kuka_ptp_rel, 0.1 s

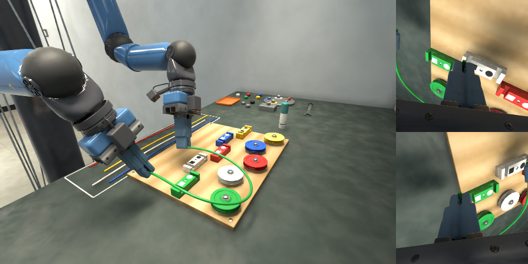R joints -11 22 70 21 -74 7, 612 -38 80, 24 39 -89, -6 92 39, 4. L joints -6 18 76 20 -75 10, 604 88 80, 28 -36 -89, -6 92 -39, 4. Torso joints 765. Camera 920 -237 319, -58 70 -42, 78 62 -4

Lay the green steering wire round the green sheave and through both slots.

R: PTP_REL {A1 -0.06, A2 0.08, A3 -0.28, A4 0.00, A5 0.23, A6 -0.02}
R: GRIP(0.4)
L: PTP_REL {A1 -0.02, A2 -0.09, A3 -0.03, A4 0.00, A5 0.14, A6 -0.03}
L: GRIP(0.0)
SET_torso({t1 -9.1})
